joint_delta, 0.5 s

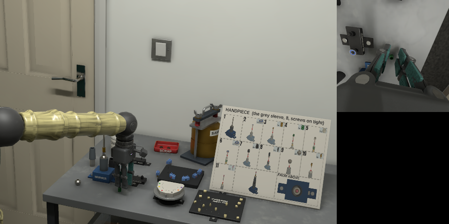R joints 134 53 45 109 -69 -75 78, 696 -329 49, 0 0 -100, -57 -82 0, 23. Torso joints 511. Base. Camera 562 -1902 896, 17 93 -34, 99 -16 5

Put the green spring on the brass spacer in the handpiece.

R489501487506487521503500 B500500500
